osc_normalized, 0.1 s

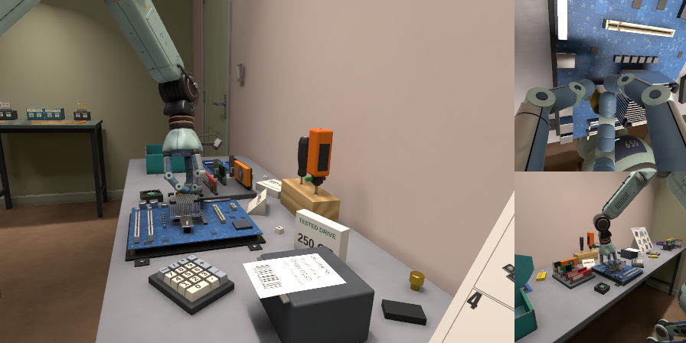R 375 199 65, 1 -34 -94, -37 -88 31, 11, tips 0 -16 147, 17 3 147, 4 7 139. Base. Camera 293 -525 303, 33 91 -25, 94 -33 4

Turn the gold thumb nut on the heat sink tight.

[0.000, 0.000, 0.000, 0.000, 0.000, 0.000, 0.44, 0.000, 0.000, 0.000, 0.000, 0.000, 0.000, -0.025, 0.010, -0.001, 0.000, 0.000, 0.000]
